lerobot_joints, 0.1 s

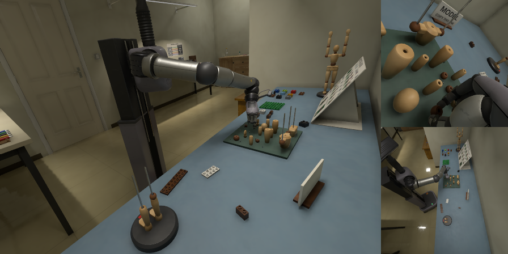R joints 79 12 76 61 -112 -102 152, 547 -95 767, 5 -1 -100, -16 -99 0, 4, tips 12 27 104, 13 52 106, 6 37 56, -9 35 50. Torso joints 729. Base. Camera 432 -922 1143, -22 89 -40, 98 19 -12
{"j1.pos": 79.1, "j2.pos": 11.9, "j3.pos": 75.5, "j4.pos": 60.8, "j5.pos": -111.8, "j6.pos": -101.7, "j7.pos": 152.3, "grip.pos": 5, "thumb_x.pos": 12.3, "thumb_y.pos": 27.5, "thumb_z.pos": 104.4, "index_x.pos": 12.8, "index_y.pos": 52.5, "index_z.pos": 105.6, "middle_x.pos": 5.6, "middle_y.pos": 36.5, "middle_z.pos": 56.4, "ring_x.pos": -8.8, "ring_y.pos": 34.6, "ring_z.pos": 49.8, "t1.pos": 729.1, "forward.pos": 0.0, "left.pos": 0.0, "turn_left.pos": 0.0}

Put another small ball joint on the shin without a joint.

{"j1.pos": 81.4, "j2.pos": 18.1, "j3.pos": 74.8, "j4.pos": 70.5, "j5.pos": -111.9, "j6.pos": -102.1, "j7.pos": 152.9, "grip.pos": 0, "thumb_x.pos": 13.0, "thumb_y.pos": 34.8, "thumb_z.pos": 102.4, "index_x.pos": 13.8, "index_y.pos": 45.1, "index_z.pos": 103.7, "middle_x.pos": 5.6, "middle_y.pos": 36.5, "middle_z.pos": 56.2, "ring_x.pos": -8.8, "ring_y.pos": 34.6, "ring_z.pos": 49.7, "t1.pos": 729.2, "forward.pos": 0.1, "left.pos": 0.0, "turn_left.pos": 0.0}
